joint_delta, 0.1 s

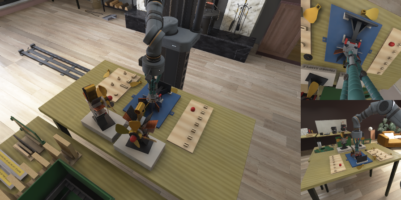R joints 8 -38 41 73 -22 77 128, 599 199 104, 0 0 -100, -87 50 0, 6. Torso joints 711. Base. Camera 1177 529 745, -59 -35 -73, -52 85 1

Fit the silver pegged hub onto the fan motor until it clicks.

R501499501502502496502494 B500500500
